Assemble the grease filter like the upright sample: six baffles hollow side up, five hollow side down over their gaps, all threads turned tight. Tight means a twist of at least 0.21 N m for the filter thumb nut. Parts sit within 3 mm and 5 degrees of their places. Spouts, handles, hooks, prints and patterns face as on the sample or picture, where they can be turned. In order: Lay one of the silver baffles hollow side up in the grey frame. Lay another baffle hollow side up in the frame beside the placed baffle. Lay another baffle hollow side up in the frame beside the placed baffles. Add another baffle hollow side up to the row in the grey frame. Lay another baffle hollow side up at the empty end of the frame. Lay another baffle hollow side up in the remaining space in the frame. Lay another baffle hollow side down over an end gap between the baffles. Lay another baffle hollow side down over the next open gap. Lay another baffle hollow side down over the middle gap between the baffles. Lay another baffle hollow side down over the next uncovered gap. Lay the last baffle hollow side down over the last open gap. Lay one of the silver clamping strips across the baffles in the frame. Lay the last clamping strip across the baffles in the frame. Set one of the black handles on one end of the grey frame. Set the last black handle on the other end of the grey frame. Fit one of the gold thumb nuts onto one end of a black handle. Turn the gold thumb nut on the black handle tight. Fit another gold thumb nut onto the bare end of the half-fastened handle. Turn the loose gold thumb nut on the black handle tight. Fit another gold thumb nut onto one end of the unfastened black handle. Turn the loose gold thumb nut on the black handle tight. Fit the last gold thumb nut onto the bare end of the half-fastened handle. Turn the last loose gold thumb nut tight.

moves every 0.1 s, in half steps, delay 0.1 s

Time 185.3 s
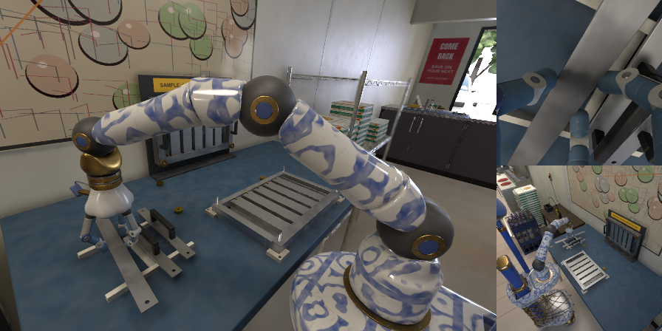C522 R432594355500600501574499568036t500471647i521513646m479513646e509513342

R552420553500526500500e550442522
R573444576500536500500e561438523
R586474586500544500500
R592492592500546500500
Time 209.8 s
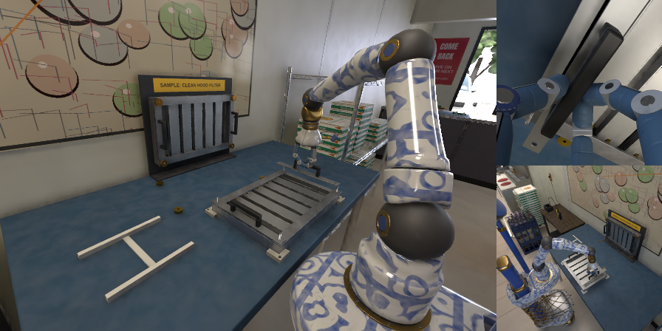C522 R567583454509599508434513426008t500483647i506507643m493507643e581491377

R507504507503500499500
hold
R498498499
hold
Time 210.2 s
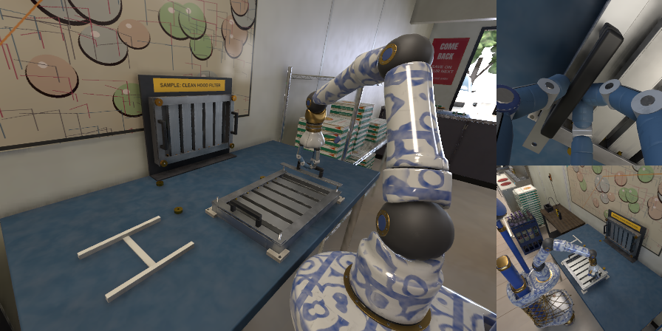C522 R569584456510599510434514426008t500483647i506507643m493507643e581491378

hold
R498498499
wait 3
R501500498
R502504497
R502506497501498498500
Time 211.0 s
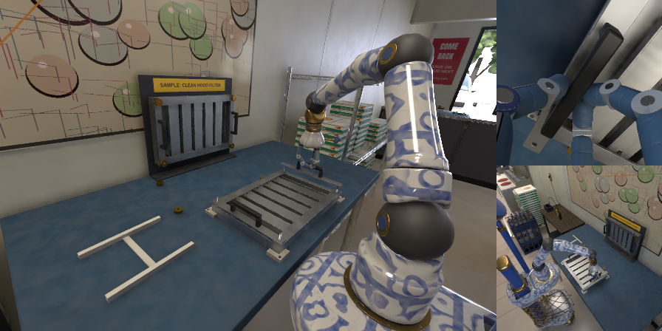C522 R569584456510599510434514426008t500483647i506507643m493507643e581491378

R501506498
R500506500500500500500
R500506500
R500508500
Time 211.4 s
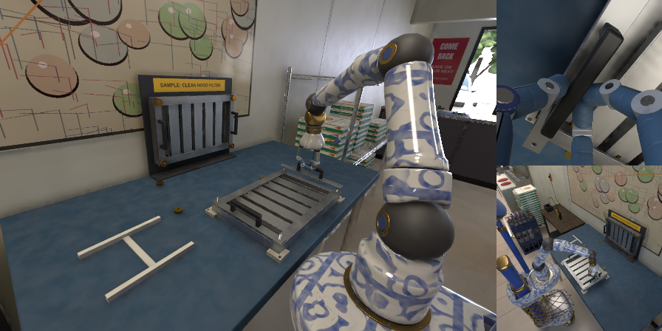C522 R569586455510599510434514426008t500483647i506507643m493507643e581491378

R500508500
R500506500
hold
hold
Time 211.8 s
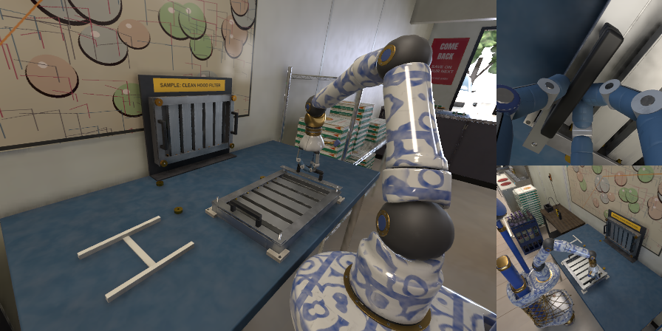C522 R569588455510599510434514426008t500483647i506507643m493507643e581491378

hold
R500506500
R500512500
R500514500
R498512499
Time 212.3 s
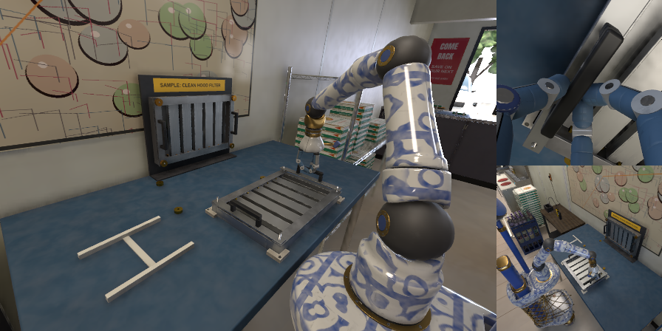C522 R569590455510599510434514426008t500483647i506507643m493507643e581492379

R498510499
R500506500
hold
hold
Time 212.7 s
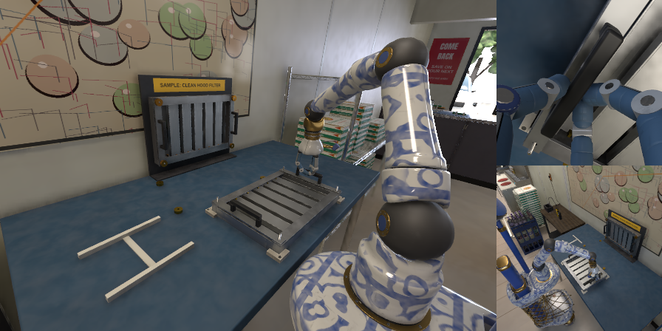C522 R569591455510599510434514426008t500483647i506507643m493507643e581492380

Rt500515492
Rt500510495i497495497m503495497
R500498500t500502498i506500501m494500501
R500496500t500496500i512503504m488503504
R500492500t500495500i513503504m487503504
R500488500i512503503m489503503
R501480498i505502501m496502501
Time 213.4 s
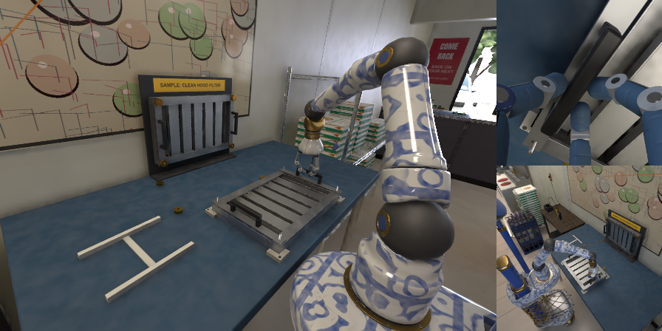C522 R569590455510599510434514426025t500478647i517510646m483510646e581492379

R498474499t500498500m498502500
R485466505499506502500t500495500i504503500m496503500
R468464511497512501500t500495500
R435478521496522502500
